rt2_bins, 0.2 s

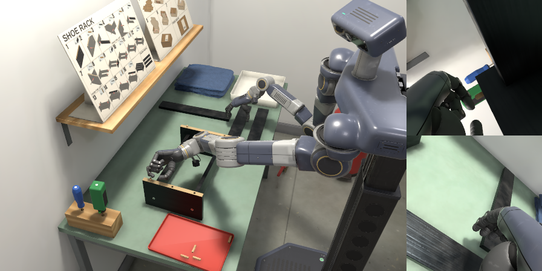R 467 -429 68, 0 0 -100, 100 -1 0, 80, tips 15 -1 124, 21 94 125, 4 95 125, -13 95 122, -28 96 107. L 646 170 161, 5 98 -18, -100 6 4, 7, tips 17 -32 107, 18 -63 108, 6 -43 74, -10 -40 66, -21 -39 60. Base. Camera 205 1004 1093, 23 -75 -62, -95 -30 0

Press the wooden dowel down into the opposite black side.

0 128 128 128 128 128 128 41 128 128 128 128 128 128 128 128 128 128 128 128 128 128 128 128 128 123 128 128 128 237 128 128 128 128 128 128 128 128 128 128 128 128 128 128 128 128 128 128
